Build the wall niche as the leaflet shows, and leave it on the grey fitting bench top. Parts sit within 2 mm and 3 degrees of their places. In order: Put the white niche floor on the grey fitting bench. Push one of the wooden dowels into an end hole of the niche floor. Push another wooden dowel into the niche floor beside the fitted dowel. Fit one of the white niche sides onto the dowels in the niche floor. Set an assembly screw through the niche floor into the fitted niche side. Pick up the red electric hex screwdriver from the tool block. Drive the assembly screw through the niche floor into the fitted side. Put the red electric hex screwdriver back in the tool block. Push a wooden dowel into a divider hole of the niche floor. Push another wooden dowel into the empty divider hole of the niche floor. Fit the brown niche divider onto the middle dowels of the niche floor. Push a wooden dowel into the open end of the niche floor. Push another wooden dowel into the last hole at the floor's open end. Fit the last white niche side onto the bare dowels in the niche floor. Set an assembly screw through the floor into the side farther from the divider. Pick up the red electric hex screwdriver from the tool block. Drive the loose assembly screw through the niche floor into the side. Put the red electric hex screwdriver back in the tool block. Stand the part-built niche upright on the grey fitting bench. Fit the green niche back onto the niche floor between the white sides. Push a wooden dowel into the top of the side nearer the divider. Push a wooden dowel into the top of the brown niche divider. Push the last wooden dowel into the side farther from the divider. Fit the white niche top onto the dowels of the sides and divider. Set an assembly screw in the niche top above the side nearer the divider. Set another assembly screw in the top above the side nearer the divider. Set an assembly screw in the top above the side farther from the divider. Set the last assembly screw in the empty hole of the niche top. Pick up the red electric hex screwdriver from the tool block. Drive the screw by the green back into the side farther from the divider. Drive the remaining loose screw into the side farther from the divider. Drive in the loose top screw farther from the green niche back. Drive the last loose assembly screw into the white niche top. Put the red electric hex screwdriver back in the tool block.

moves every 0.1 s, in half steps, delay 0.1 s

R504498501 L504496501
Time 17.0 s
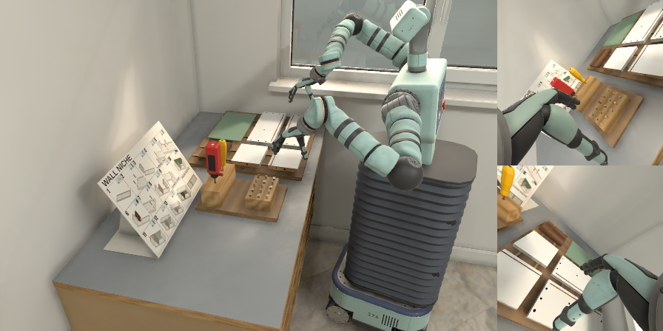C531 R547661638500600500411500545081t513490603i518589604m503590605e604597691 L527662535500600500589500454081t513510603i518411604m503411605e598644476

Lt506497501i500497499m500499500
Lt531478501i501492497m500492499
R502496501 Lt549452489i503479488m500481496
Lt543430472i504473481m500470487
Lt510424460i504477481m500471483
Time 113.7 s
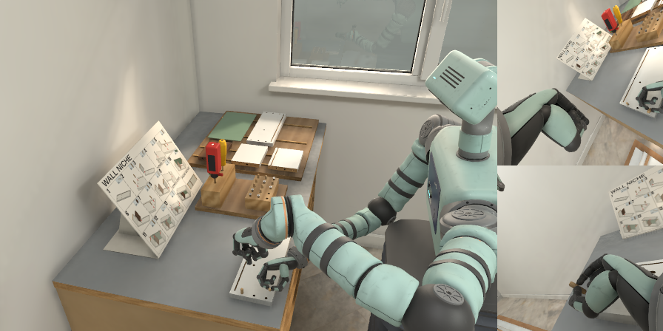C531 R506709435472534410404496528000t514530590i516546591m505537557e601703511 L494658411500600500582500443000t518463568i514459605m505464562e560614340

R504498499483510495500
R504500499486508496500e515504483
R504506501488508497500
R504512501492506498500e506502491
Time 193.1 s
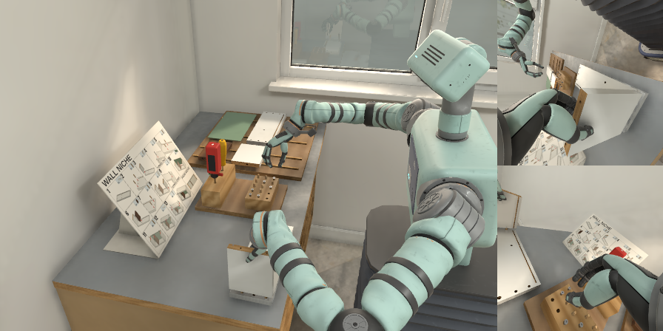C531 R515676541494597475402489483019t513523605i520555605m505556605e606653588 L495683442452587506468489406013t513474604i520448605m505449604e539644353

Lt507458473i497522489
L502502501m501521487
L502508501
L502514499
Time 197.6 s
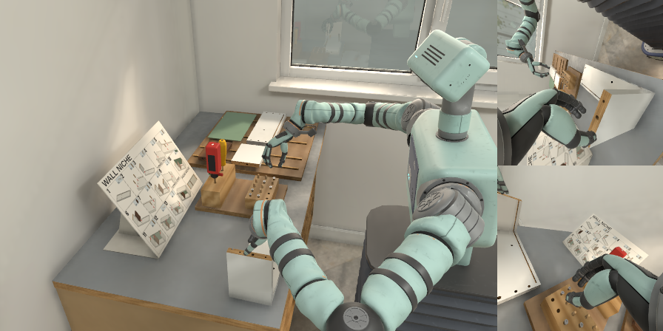C531 R515676541494597475402489483019t513523605i520555605m505556605e606653588 L494676442451587506468489406033t513484604i520438605m506438605e537640353

R503522528509504498500 L501470498
R502534538511504497500 L502462499
R502542548516504494500 L504460501
R504548557518506494500 L502468501
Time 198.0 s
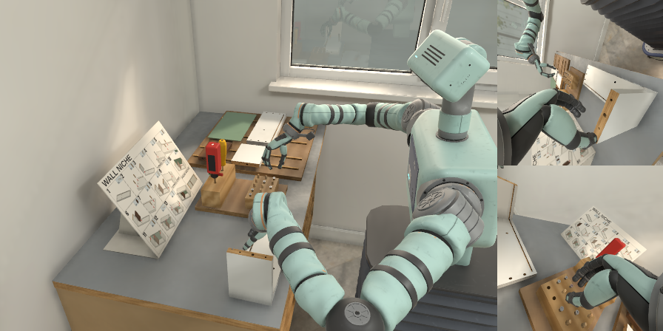C531 R515682548495598482401492485019t513523605i520555605m505556605e607653589 L494670442451587506468489406038t512486604i520435605m506435605e537637353

R503550561520508495500 L501478498
R502546554518506494500 L502486499
R503538544516504496500
R503526530511504497500
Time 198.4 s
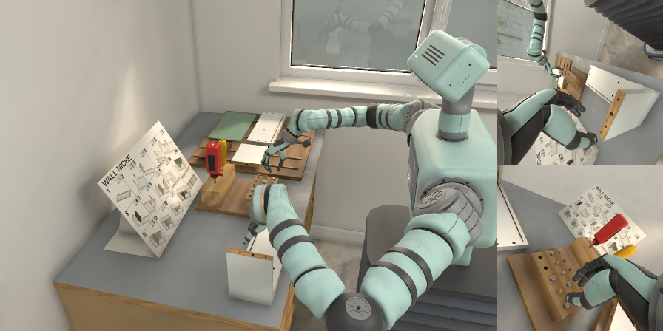C531 R516694561499600495401499488019t513523605i520555605m505556605e609655588 L494666442451587506469489406039t512486604i520435605m506435605e536634353

R503516519507504498500
R502506509504502499500
R501500502
hold
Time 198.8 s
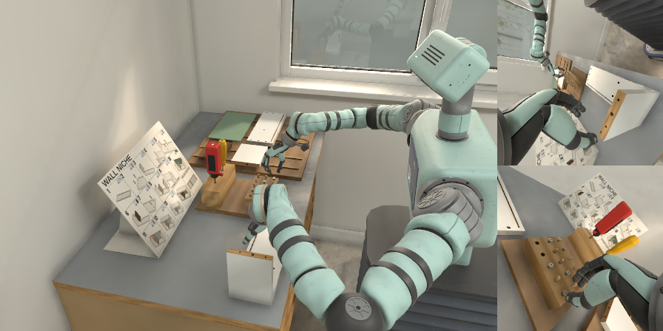C531 R516697566500600500400500490019t513523605i520555605m505556605e610655588 L494666442451587506468489406039t512486604i520435605m506435605e536634353

R502496499
L501498498
L500502494502500507500
L501506490507500514500
L500512484509500521500
L500516477510502525500
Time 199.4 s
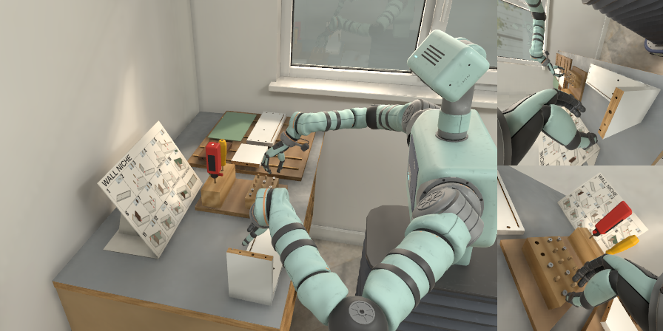C531 R516697566500600500400500490019t513523605i520555605m505556605e610655588 L494667441446584508469490405039t512486604i520435605m506435605e538635351

L500516475511502530500
L498518475512500532500
L498520475512500532500
L498520475512502532500
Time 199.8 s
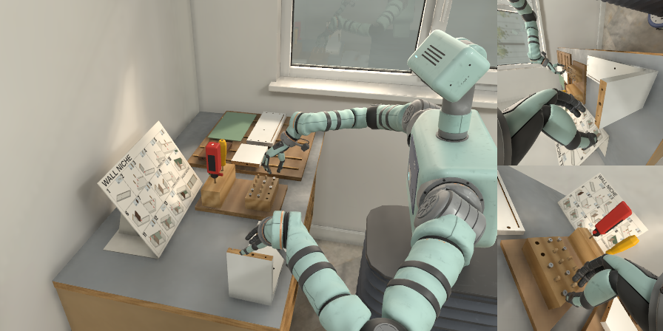C531 R516697565500600500400500490019t513523605i520555605m505556605e610655588 L493671436430569515470491405039t512486604i520435605m506435605e548640344

L498520475512502532500
L498520475512500532500
L498520477512500532500e551546488
L496520476512500532500e550544492
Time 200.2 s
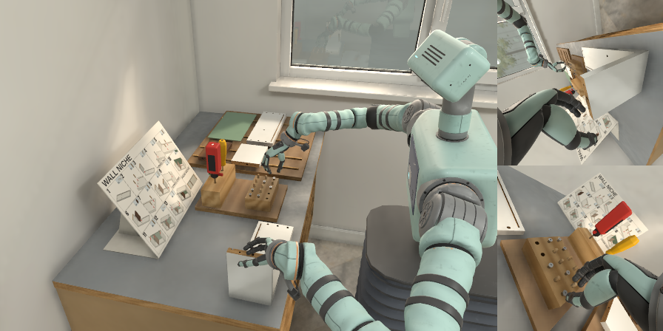C531 R516697565500600500400500490019t513523605i520555605m505556605e610655588 L492675431415549522471493404039t512486604i520435605m506435605e560647338

L496520476512500532500e545538495
L496520474512502532500e538528496
L496522474513502530500
L496522476513500530500
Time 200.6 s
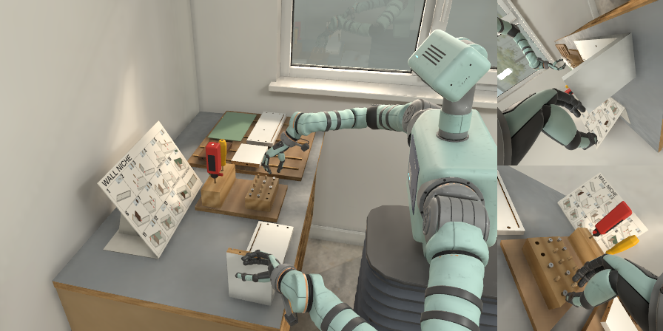C531 R516697565500600500400500490019t513523605i520555605m505556605e610655588 L490679426407524526472495404039t512486604i520435605m506435605e570654337

L497522479512500532500
L499522479512500532500
L509530482512500532500
L524542488512500532500
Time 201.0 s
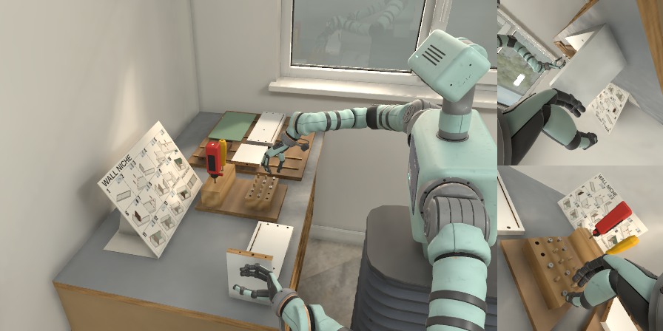C531 R516697565500600500400500490019t513523605i520555605m505556605e610655588 L489684421404499528472497404039t512486604i520435605m506435605e573658337

L545554502511502528500
L563564512509502521500
L572562519505500514500
L574560526502500507500
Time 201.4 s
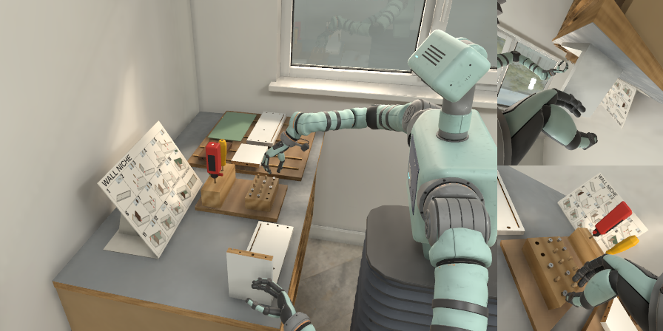C531 R516697565500600500400500490019t513523605i520555605m505556605e610655588 L498696421407477528472499404039t512486604i520435605m506435605e581670342

L575560528503500505500
L569554528
L541536540499500502500
L510516548499500502500
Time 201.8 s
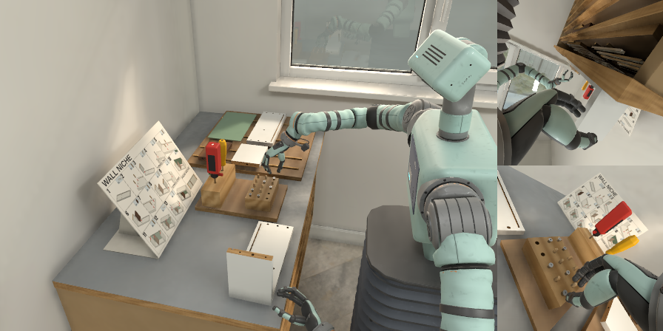C531 R516697566500600500400500490019t513523605i520555605m505556605e610655588 L514709427408472527472500404039t512486604i520435605m506435605e591679348

L493502542
L486494529
L492494514
hold
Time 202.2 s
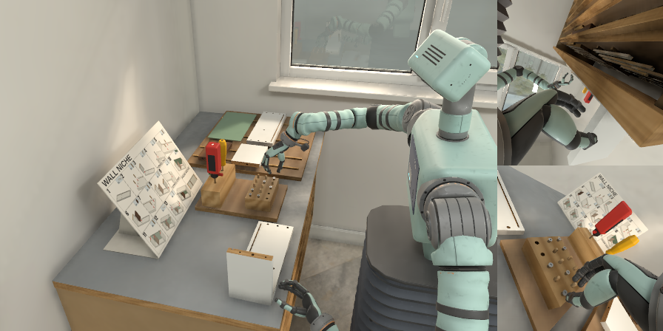C531 R516697566500600500400500490019t513523605i520555605m505556605e610655588 L514711436408471526473500404039t512486604i520435605m506435605e591685354

hold
hold
L501496498
hold
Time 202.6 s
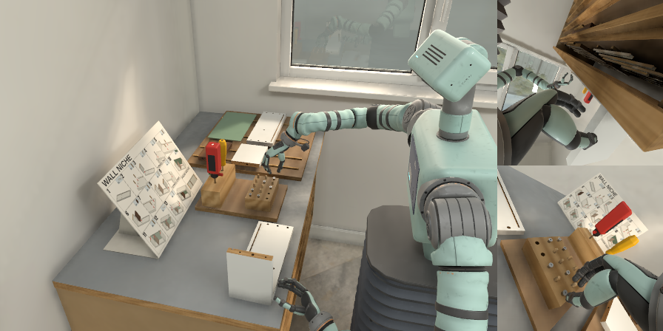C531 R516697566500600500400500490019t513523605i520555605m505556605e610655588 L514711436408471527472499404039t512486604i520435605m506435605e590685354

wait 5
R501496498
hold
R501498498
hold
hold
R504506501 L484492506
R505516503 L467488514
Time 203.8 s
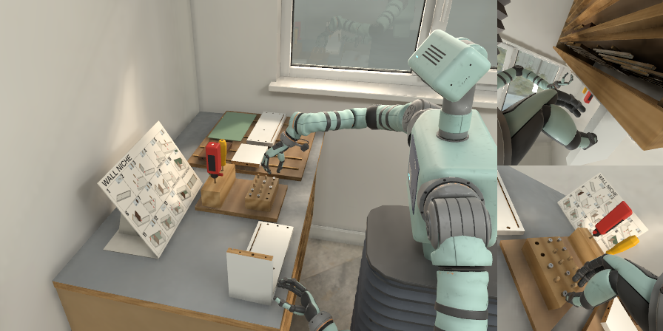C531 R516697565500600500400500490019t513523605i520555605m505556605e609656588 L513711436408471527472500404039t512486604i520435605m506435605e590685354

R505522503 L459484516
R503522503 L455482515
R502518501 L462484511
R502514499 L473488507e472498505
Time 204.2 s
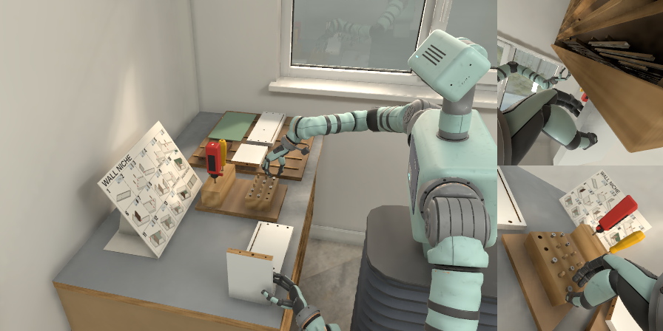C531 R516702566500600500400500490019t513523605i520555605m505556605e610658587 L504708440408471527472500404039t512486604i520435605m506435605e584686357

R504506499 L487492503
R504504499
hold
R500504500m501502501
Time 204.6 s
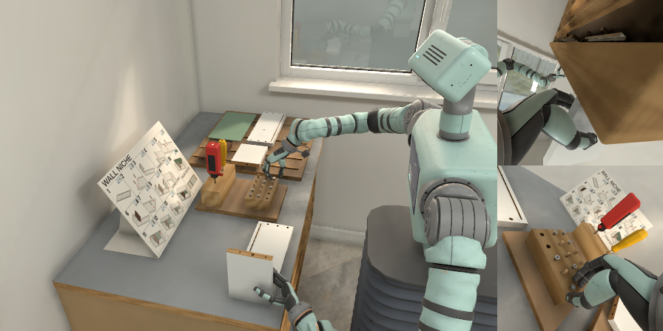C531 R516704566500600500400500490019t513523605i520555605m505554604e611659587 L501707440408471527472500404039t512486604i520435605m506435605e580686358

hold
Rm501502502
L500498500
Rm500503502
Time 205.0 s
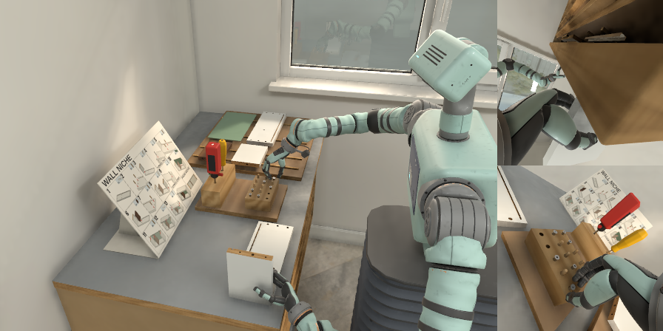C531 R516704566500600500400500490019t513523605i520555605m506554604e611659587 L501707441408471527472500404039t512486604i520435605m506435605e580686358

hold
hold
Rm500503501 Lt500494500i500505500m500504500
hold
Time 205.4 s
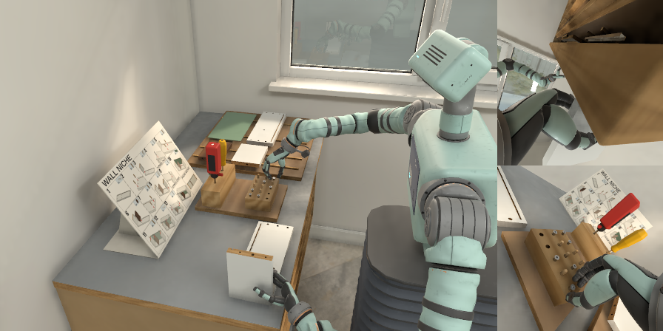C531 R516704566499600500400499490019t513523605i520555605m505554605e611659587 L501707440408471527472500404039t512486604i520435605m506435605e580686358

Rm500504501 Li500505500m500504500
Lt500496500i500505500m500504500
Lt500496500i500504500m500504500
Li500505500m500504500
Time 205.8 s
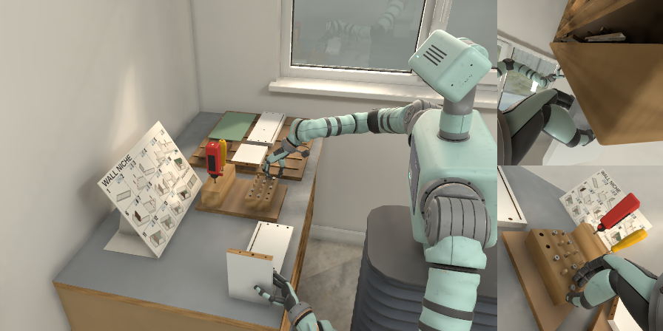C531 R516704566499600500400499490019t513523605i520555605m505555605e611659587 L501707440408471527472500404028t513481604i520441605m506440605e580686358

Lt500496500i500505500m500504500
Lt500496500i500505500m500504500
Lt500501500i500505500m500504500
Li500505500m500504500
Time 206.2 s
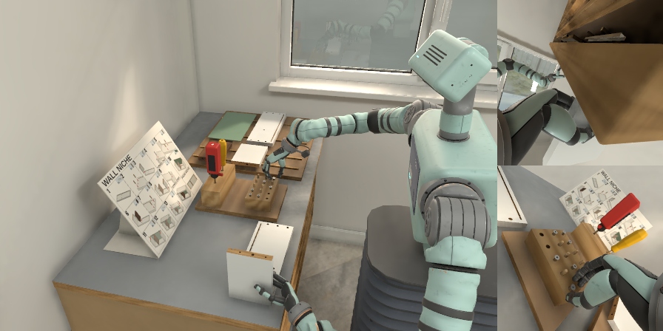C531 R516704566499600500400499490019t513523605i520555605m505555605e611659587 L501707440408471527472500404019t513478605i520447605m506445605e580686358

L499498502i500505500m500504501
Li500500499m500504501
Li500499500m500505500
Lm500506500
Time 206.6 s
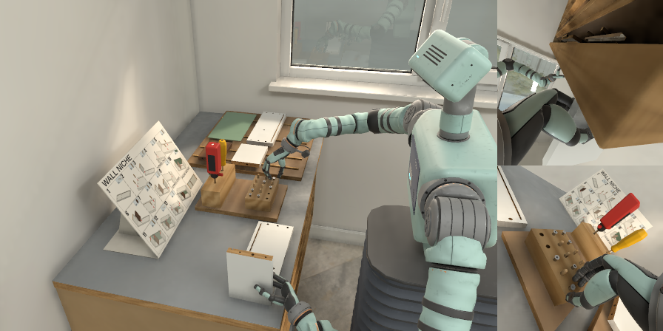C531 R516704566499600500400499490019t513523605i520555605m505556605e611659587 L501707441408471527472500404017t512479605i520450606m506449606e580686358

Rm501503501 Lt501491498i499503499m499504498
Rm501503502 Lt503474491i498512495m499512493
Lt505461481i497519491m498518488
Lt506458476i496520490m498521486
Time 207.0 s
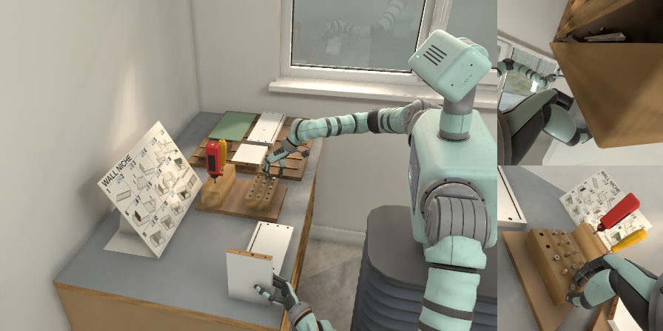C531 R516704566499600500400499490019t513523605i520555605m506556605e611659587 L500707441408471527472500404013t513477604i520451605m506452606e580686358

Li498520490
Li500520490
Rm500503501
hold
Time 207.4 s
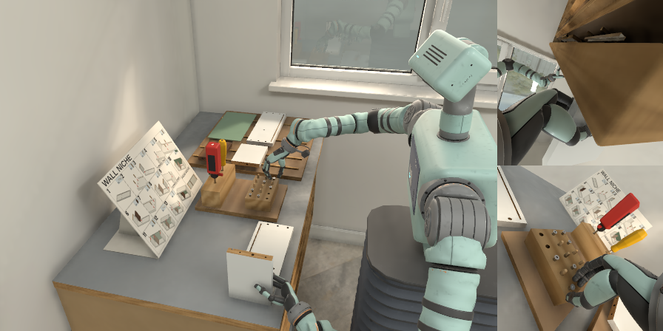C531 R516704566499600500400499491019t513523605i520555605m506556606e611659587 L500707441408471527472500404011t512476604i519452604m505452605e580686358

hold
Rt500505499i500497500m500498500
Rt500507500i500495500m500494500
Ri500495500
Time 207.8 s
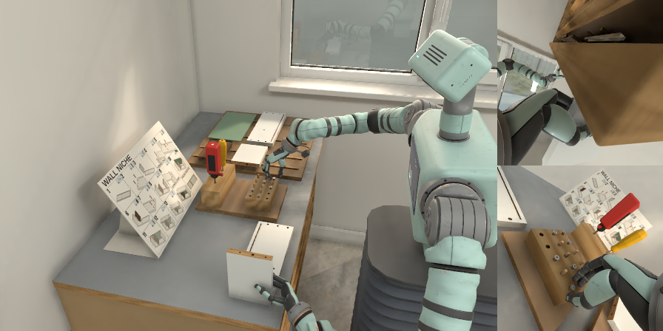C531 R516704566499600500400499491018t513524605i520555605m505555606e611659587 L500707441408471527472499404011t512476604i519452604m505452605e580686358

Rt499505500i500495500m500495500
Rt500503499i500498500m500498499
Rt500507498i499496499m500496498
Rt501509497i499495498m500496498
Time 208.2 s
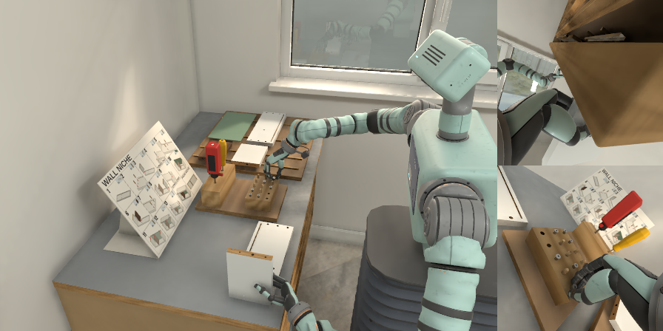C531 R516705566500600500400500490006t513530605i520549606m505549605e611659587 L500707441408471527472499404011t512476604i519452604m505452605e580686358

Rt500505499i499497499m500498500
Rt500503499
Ri499497499
Rt501504498m500499499
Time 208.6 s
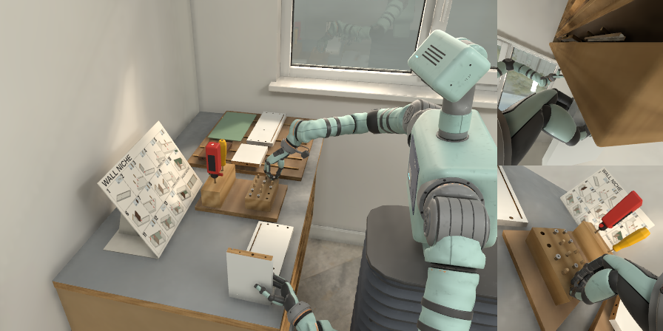C531 R516705566500600500400500490002t512533604i520548605m505546605e611659587 L500707441408471527472499404011t512476604i519452604m505452605e580686358

hold
Rt501505499m500498499
hold
R502494499t501504499m500499500 L502496501
